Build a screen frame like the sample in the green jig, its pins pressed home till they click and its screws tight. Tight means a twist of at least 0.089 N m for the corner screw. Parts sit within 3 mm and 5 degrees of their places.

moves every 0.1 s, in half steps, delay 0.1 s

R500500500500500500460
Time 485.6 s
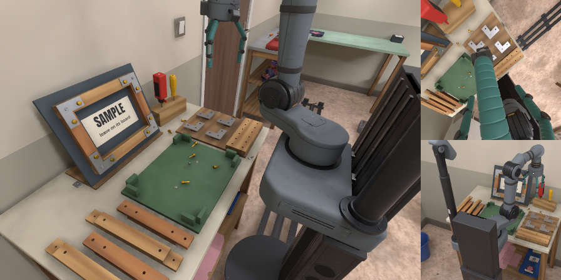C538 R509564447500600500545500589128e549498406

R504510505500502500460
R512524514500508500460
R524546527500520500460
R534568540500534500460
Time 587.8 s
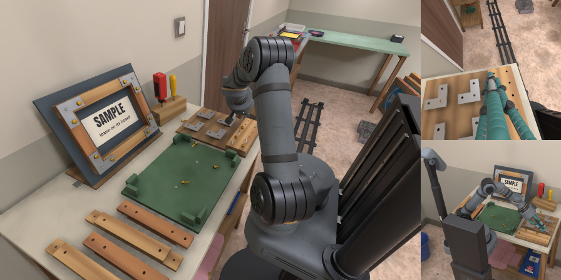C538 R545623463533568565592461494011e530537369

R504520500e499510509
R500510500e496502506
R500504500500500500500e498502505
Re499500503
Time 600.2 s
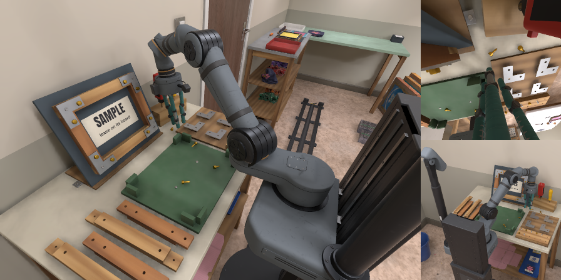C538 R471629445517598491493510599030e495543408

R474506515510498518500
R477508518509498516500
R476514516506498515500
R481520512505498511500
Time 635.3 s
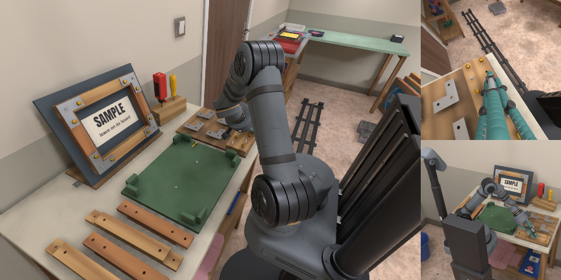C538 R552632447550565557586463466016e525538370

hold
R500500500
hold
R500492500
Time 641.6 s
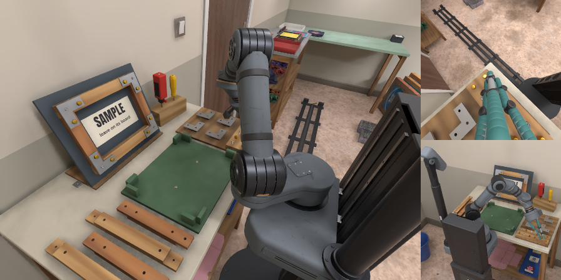C538 R559628457557573537578466447016e523536386

hold
hold
hold
R500504500
R500510500
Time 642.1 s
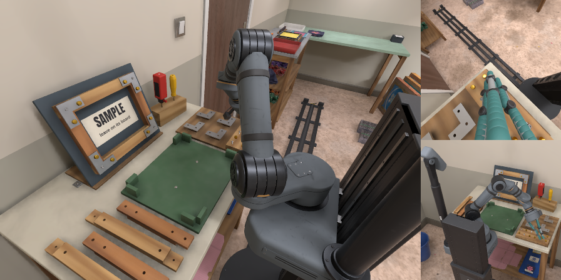C538 R559629457557573537578467447016e523536386

R497512499
R497510497
R494504496
R494500496
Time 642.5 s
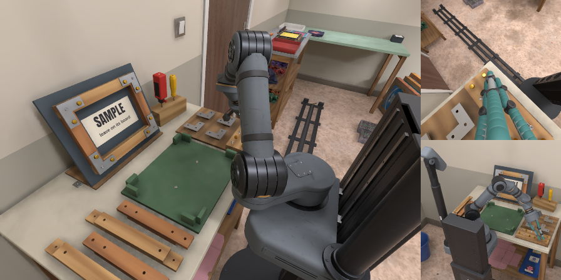C538 R559631457557573537578466447016e523537386

R491500495
R491502495
R491502495
R494504496
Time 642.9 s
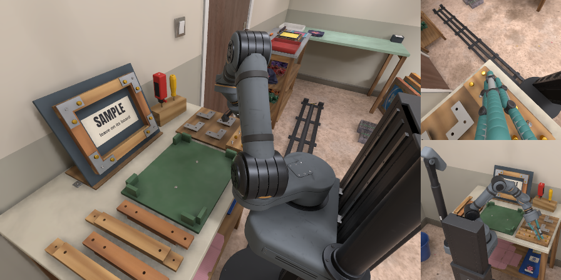C538 R557631456557573537578466447016e522537386

R494506496
R497508497
hold
hold
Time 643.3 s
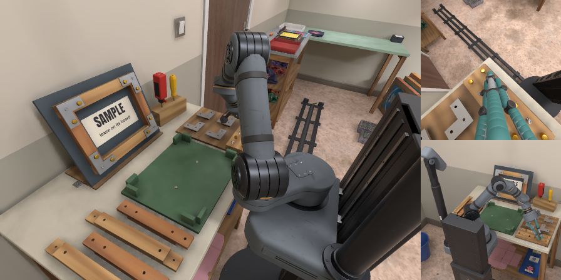C538 R556632455557573537578467447016e521538386

hold
hold
hold
R500500500500500500510
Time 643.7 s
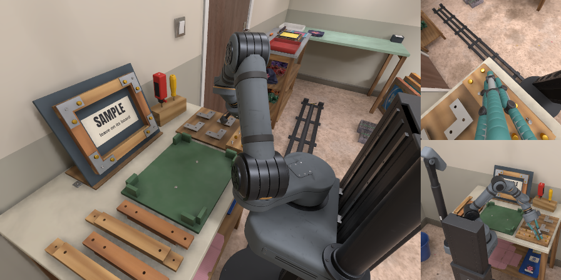C538 R556632455557573537578467447016e521538386

hold
hold
hold
hold
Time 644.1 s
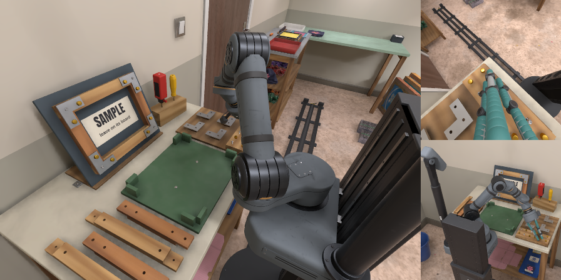C538 R556632455557573537578467447026e521538386

hold
R500490500
R500474500
R491464489501502502534
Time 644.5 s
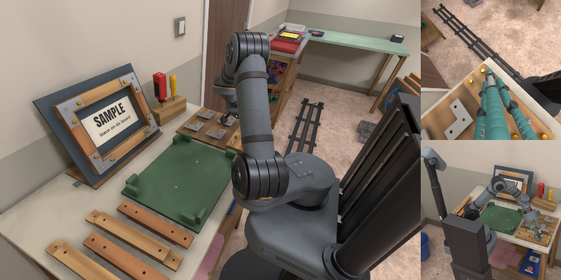C538 R556631456557573537578467447026e521537385

R473468468500502504500
R455476445499504507500
R441486427498506510500
R434496419496506510500
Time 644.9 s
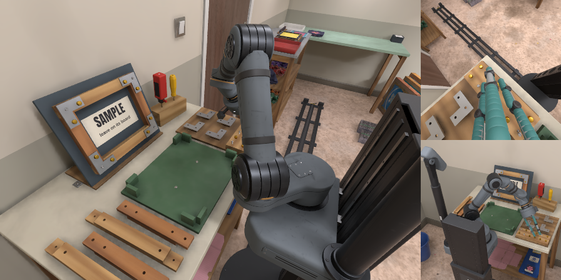C538 R551625449555575536578469446042e520532378

R434500415496506512500
R434502415497508514500
R435502417495508515500
R433502417495508515500
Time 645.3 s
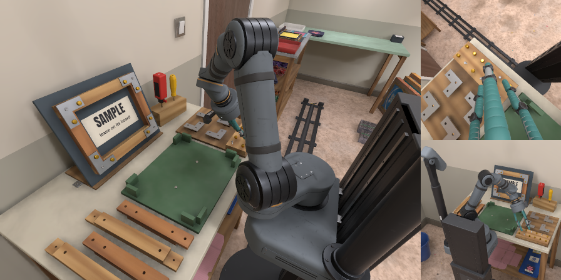C538 R536624430549581533578476443060e518527364

R433502417495510515500
R433502417494510516500
R435502417494510516500
R432502416494510516500
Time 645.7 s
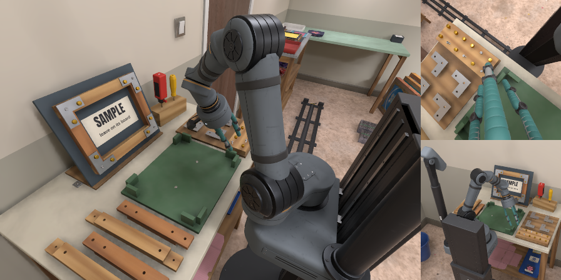C538 R521624412541587528577483439060e517524353

R431502414494510516500
R433502417494510518500
R432502416492510518500e505502461
R433502417492512516500
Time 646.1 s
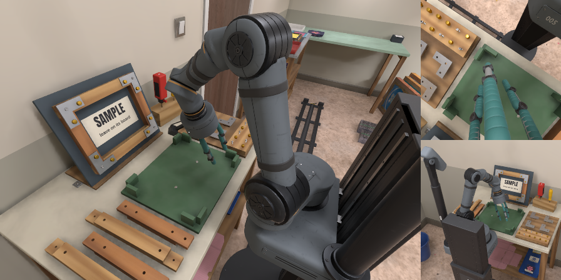C538 R506625393532592522574490434060e517522343

R430500416492512516500
R428500417492510516500
R433502417494510516500
R433502417494510516500
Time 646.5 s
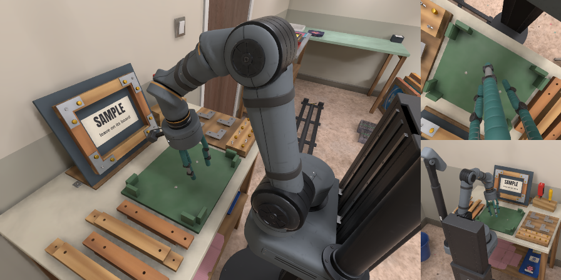C538 R491625374522596515570495428060e517523336

R430502416492510516500
R430502416491510515500
R430500416493510514500
R431502418493508514500
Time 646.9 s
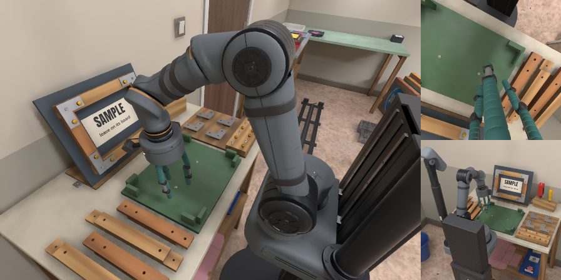C538 R476625356513599509564498424060e515524330

R431502418492508512500
R434506419492508512500
R435514423494508511500
R449524439495506509500
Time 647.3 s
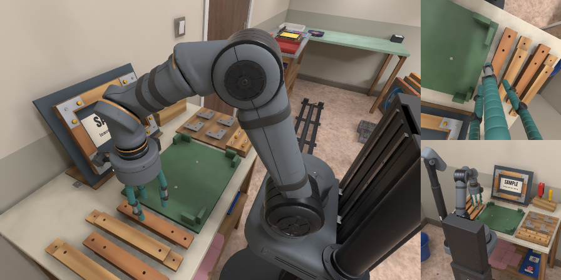C538 R462625337505600503560500420060e510526325

R467532462496504506500
R484530483498502505500
R493522494
R498512501
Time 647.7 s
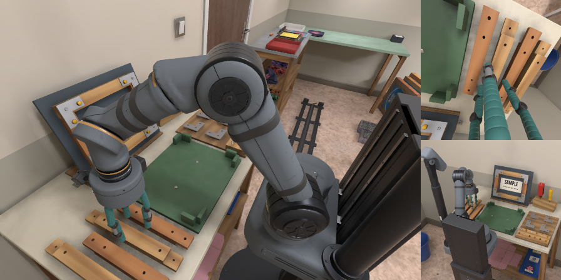C538 R454631328501600501557500418060e505529322

R499506503
R500504500
hold
R500500500
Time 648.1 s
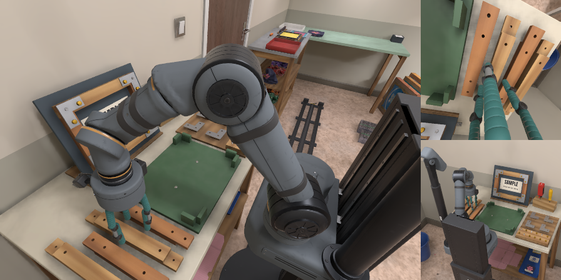C538 R454633328500600501557501418060e504530322

hold
hold
hold
R499514503e497510499
R496530506e487518501
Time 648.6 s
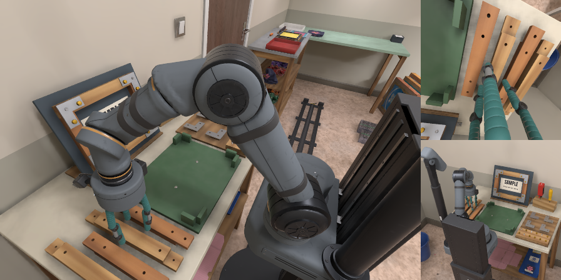C538 R454634328500600501557501418060e505530322

R497532503
R498526501500502500486
R502516499
R502506499
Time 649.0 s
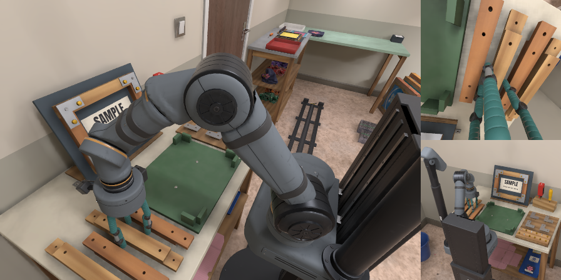C538 R453640328500600500556500417060e502533322

R500502500
hold
hold
hold
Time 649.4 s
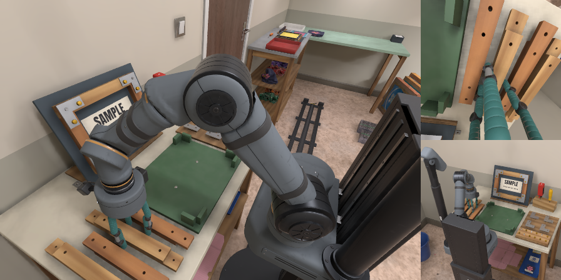C538 R453641328500600500556500417057e501534322

hold
hold
R500480500
R501460502500498500493
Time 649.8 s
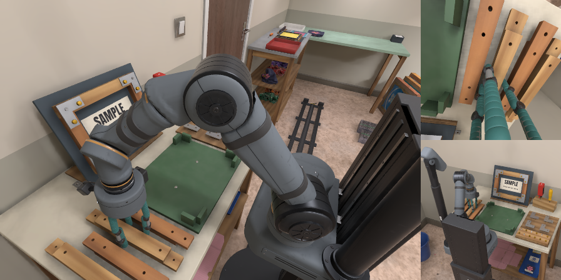C538 R453640328500600500556500417052e501534322

R509440507500494500504
R521430519500486500500
R546442542500468500500
R569460560499448498500
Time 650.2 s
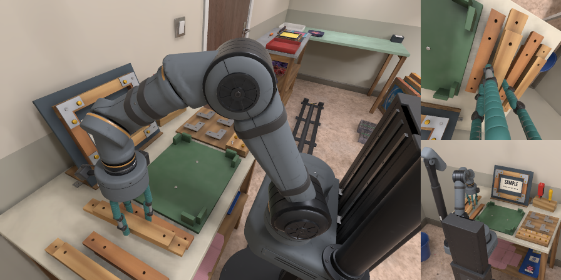C538 R457627331499600501564501423052e508528322

R577478565499438498500
R574490562501436497500
R570496559501436497500
R569498560501436497500
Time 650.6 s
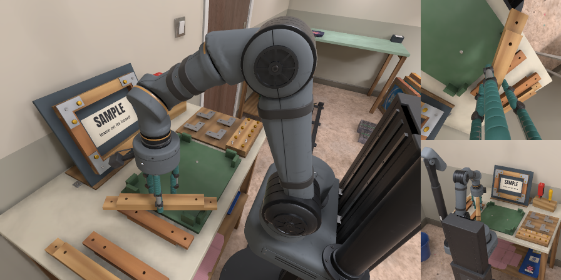C538 R473623345499600500592501460052e521521326

R568500558501436497500
R568500558501436497500
R571498561501434497500
R572498563501436497500
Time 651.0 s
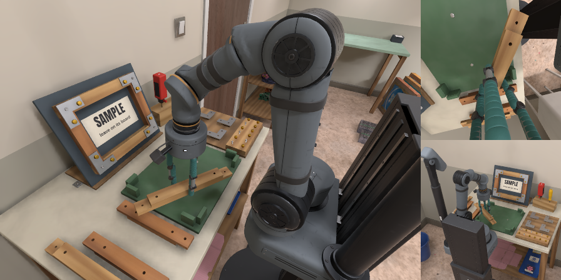C538 R488622358499600500600501508052e529518328

R572502563501442497500
R568508558501450497500
R552514546501462497500
R531520528501478497500
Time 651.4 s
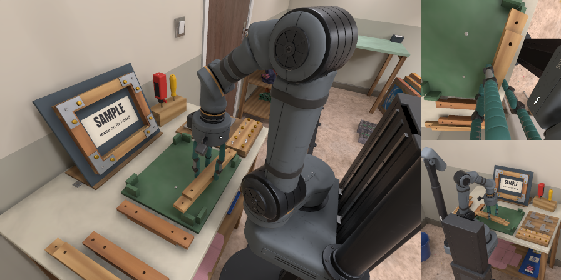C538 R503623371499600500587501548052e532517330

R516520513499490498500
R506514504
R501508502
hold
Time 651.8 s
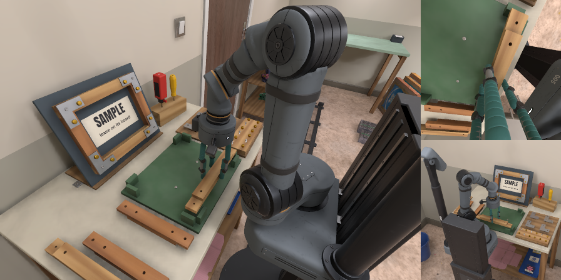C538 R506627374500600500584500554052e530518334

hold
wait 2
R498510501
R494520502
R496524502e495508513
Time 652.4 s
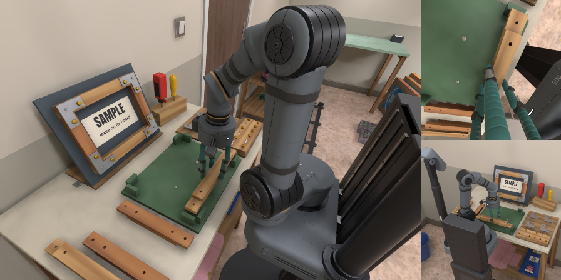C538 R506628374500600500584500555052e530518335

R498524501
R502522499
R500520500
R502520499
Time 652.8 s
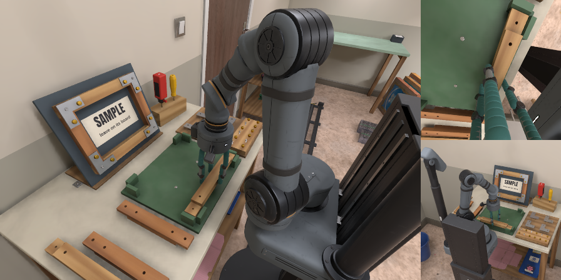C538 R505634374500600500584500555052e528519338

R505520496
R503512497
R502504499
R502500499500500500500
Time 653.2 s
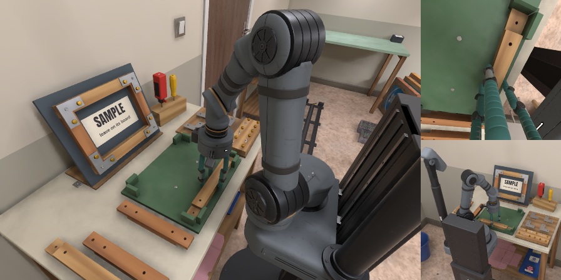C538 R506638374500600500584500555052e527520340

hold
R500500500500500500510
R500500500500500500509
hold
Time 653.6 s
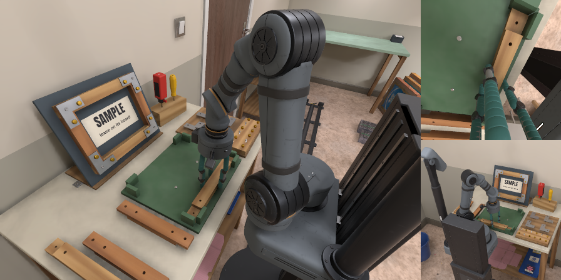C538 R506638374500600500584500555053e527520340

hold
R500496500
R500480500
R495460498500498500500
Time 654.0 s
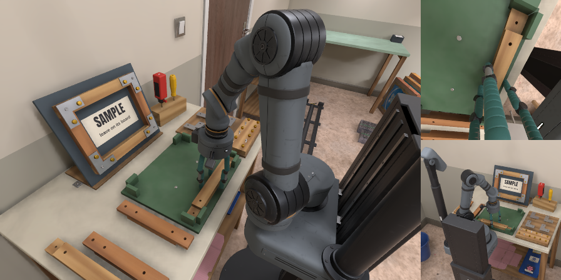C538 R506637374500600500584500555061e527520340

R475448482500488500500
R449448467500478500500
R430464451499470498500
R419484445499464498500
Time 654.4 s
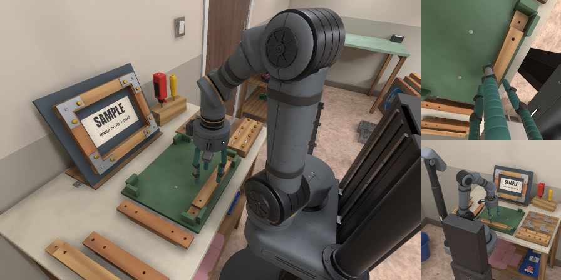C538 R500627370499600501579500562061e530518333

R416496444498462501500
R420500444499462503500
R423500446499462503500
R426502448498462501500
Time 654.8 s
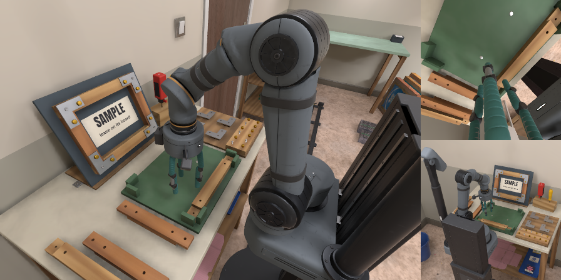C538 R483625358501600501559499581061e525520331

R430502451498462501500
R430502451497462503500e460518488
R432502452497462503500
R434500452499462503500
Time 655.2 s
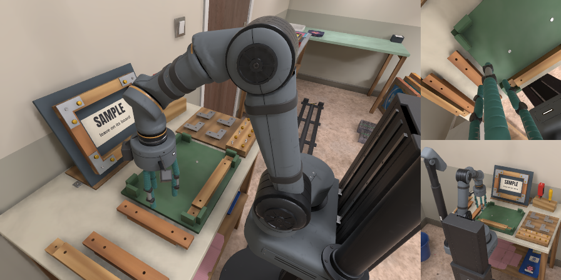C538 R467625348501600500534499594061e515523329

R431502453501462502500
R429502454499464503500
R432500452498464501500
R432500452498462501500
